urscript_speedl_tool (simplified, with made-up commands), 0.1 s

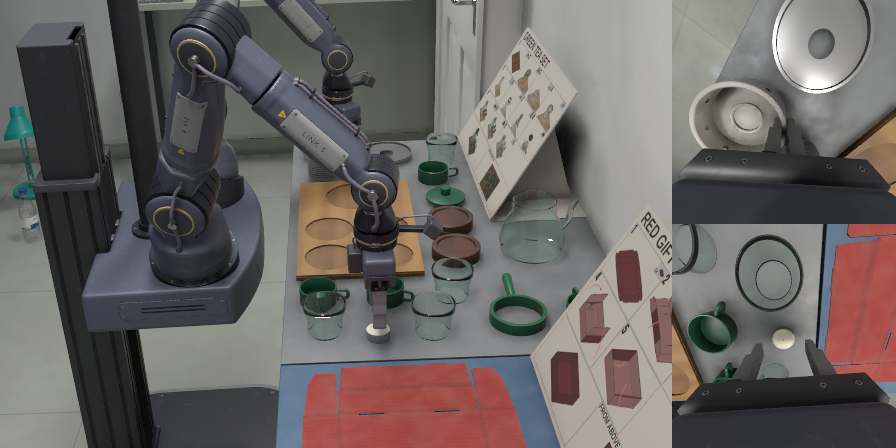R 38 815 1221, 0 100 0, 5 0 -100, 60. L -21 840 1905, 0 100 0, 55 0 -84, 6. Base. Camera 871, -2 48 88, 100 3 0

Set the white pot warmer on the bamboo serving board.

right: speedl(in_tool([0.000, 0.000, 0.000, 0.00, 0.00, 0.00]), a=5)
right: rq_move(116)
left: speedl(in_tool([0.006, 0.006, -0.228, 0.00, 0.00, 0.00]), a=5)
left: rq_move(255)
set_base([0.000, 0.000, 0.00])
